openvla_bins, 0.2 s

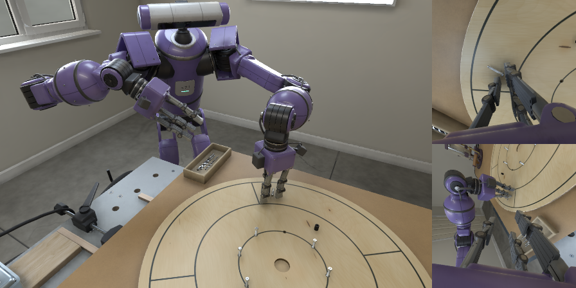R -70 -57 816, 81 54 21, -57 66 49, 39. L 160 145 837, 0 85 52, 41 48 -78, 15. Camera 625, 0 -85 -52

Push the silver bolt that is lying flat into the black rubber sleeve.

128 128 128 128 128 128 78 128 129 129 128 128 128 30
